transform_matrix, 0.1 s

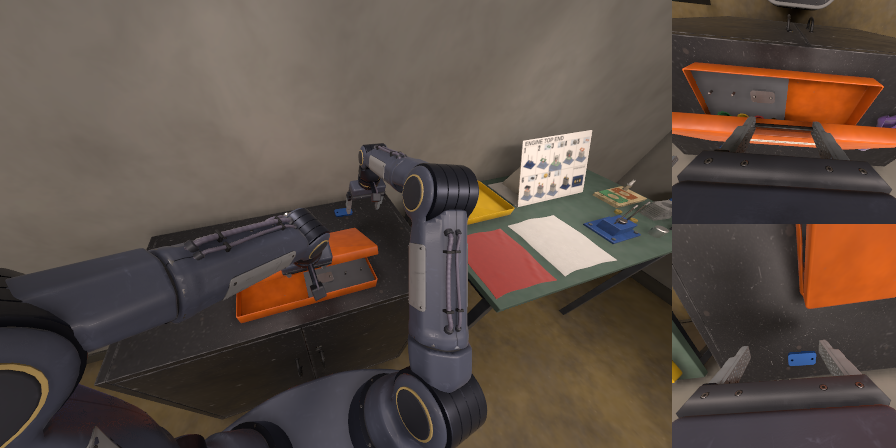R 620 -294 118, 15 -1 -99, 5 100 0, 99. L 390 -44 161, 34 0 -94, 0 100 1, 80. Base. Camera 51 -25 651, 68 -20 -70, -28 -96 0
right matrix: -0.987 0.047 0.154 0.620 0.046 0.999 -0.007 -0.294 -0.154 0.001 -0.988 0.118; gripper: 0.099
left matrix: -0.941 0.002 0.339 0.390 0.004 1.000 0.004 -0.044 -0.339 0.005 -0.941 0.161; gripper: 0.080
base: 0.000 0.000 0.000

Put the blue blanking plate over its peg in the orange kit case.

right matrix: -0.983 0.052 0.174 0.671 0.051 0.999 -0.008 -0.278 -0.175 0.001 -0.985 0.096
left matrix: -0.942 0.007 0.337 0.392 0.008 1.000 0.001 -0.043 -0.337 0.004 -0.942 0.161; gripper: 0.076
